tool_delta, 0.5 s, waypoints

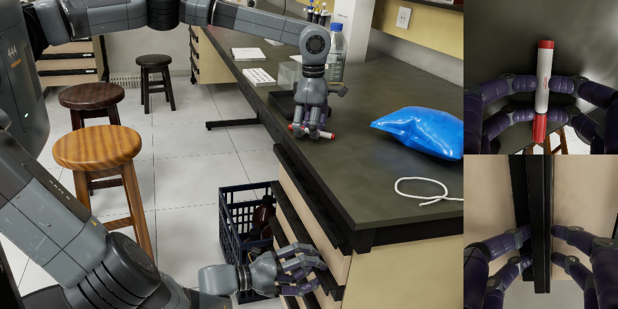R 223 718 715, 98 1 19, 1 -100 0, 23, tips 22 -19 176, 22 23 176, -22 23 176, -22 -16 176. L 230 472 983, 6 100 -3, -44 0 -90, 10, tips 22 17 154, 22 -12 154, -22 -15 154, -22 16 154. Camera 830, 0 48 88, 100 -1 0

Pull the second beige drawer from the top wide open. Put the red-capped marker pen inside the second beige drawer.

R500500500500500500478t500530484i500459479m500459479r500541475 L500499500500500500490t500487492i500521487m500522487r500476486
